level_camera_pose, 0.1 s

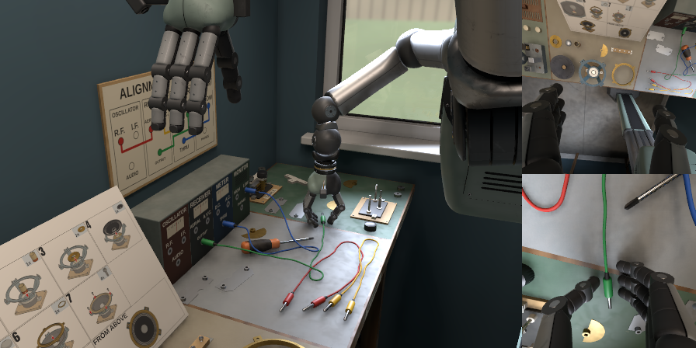R 176 605 1190, 0 100 1, -100 0 9, 26, tips 0 -23 144, 23 19 146, 0 21 146, -23 20 146. L -63 127 556, 0 100 0, 36 0 93, 126, tips 0 76 145, 23 -74 147, 0 -74 147, -23 -74 147. Base. Camera 622, 0 37 93, 100 0 0
R544651547500600501400500509026t500500500i500500500m500500500r500500500 L484532389500600500536500593126t500500500i500500500m500500500r500500500 B500500500

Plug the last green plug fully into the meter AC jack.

R544652547501600500400501508027t500500501i500502501m500501500r500501501
